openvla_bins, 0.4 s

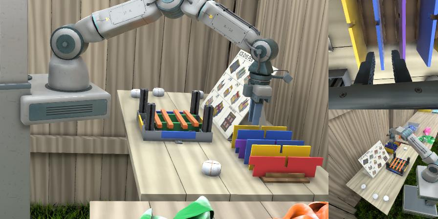R 285 33 1483, -9 95 29, 15 30 -94, 26. Base. Camera 544, 8 -96 -28

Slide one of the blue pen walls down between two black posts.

128 129 128 128 128 128 59 128 128 128
